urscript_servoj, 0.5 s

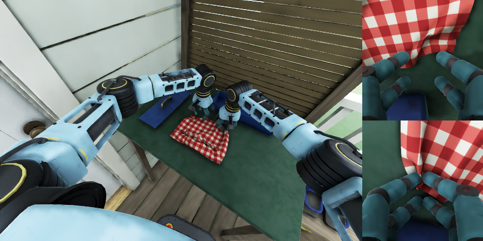R joints 76 0 -83 49 71 -80 -54, 588 2 838, 11 2 -99, -22 97 0, 0, tips 19 -9 132, 19 8 131, -19 8 131, -19 -7 131. L joints 79 21 -86 62 78 -79 -68, 606 121 856, 11 -4 -99, 34 94 0, 33, tips 19 24 131, 19 -24 132, -19 -25 131, -19 25 131. Torso joints 668. Base. Head 23 50. Camera 126 31 1364, 59 25 -77, 39 -92 0
servoj([1.3180, 0.0065, -1.4532, 0.8465, 1.2322, -1.3930, -0.9509]) # right
rq_move(255) # right
set_thumb([0.019, -0.009, 0.132]) # right
set_index([0.019, 0.008, 0.131]) # right
set_middle([-0.019, 0.008, 0.131]) # right
set_ring([-0.019, -0.007, 0.131]) # right
servoj([1.3772, 0.3630, -1.4999, 1.0800, 1.3620, -1.3744, -1.1886]) # left
rq_move(181) # left
set_thumb([0.019, 0.024, 0.131]) # left
set_index([0.019, -0.024, 0.132]) # left
set_middle([-0.019, -0.025, 0.131]) # left
set_ring([-0.019, 0.025, 0.131]) # left
set_torso([0.668])
set_base([0.000, 0.000, 0.0000])
set_head([0.3989, 0.8677])

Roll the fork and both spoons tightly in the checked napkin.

servoj([1.3181, 0.0017, -1.4527, 0.8358, 1.2331, -1.3912, -0.9567]) # right
set_thumb([0.019, 0.006, 0.127]) # right
set_index([0.019, -0.009, 0.124]) # right
set_middle([-0.019, -0.009, 0.124]) # right
set_ring([-0.019, 0.011, 0.124]) # right
servoj([1.3441, 0.3332, -1.5070, 1.0380, 1.3352, -1.3441, -1.1189]) # left
rq_move(180) # left
set_base([0.000, 0.000, 0.0004])
set_head([0.3974, 0.8689])
